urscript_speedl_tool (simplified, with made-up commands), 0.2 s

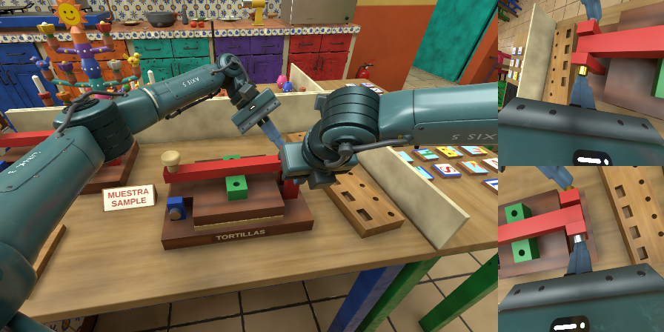R 100 303 352, -8 86 51, 99 0 16, 0. L 75 301 476, 61 69 -39, -78 62 -13, 0. Base. Head 20 38. Camera 425, 0 61 79, 100 0 0

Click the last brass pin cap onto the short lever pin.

right: speedl(in_tool([0.013, 0.002, 0.008, 0.00, 0.00, 0.00]), a=5)
right: rq_move(255)
left: speedl(in_tool([0.017, 0.000, 0.006, 0.00, 0.00, 0.00]), a=5)
left: rq_move(255)
set_base([0.000, 0.000, 0.00])
set_head([0.00, 0.00])
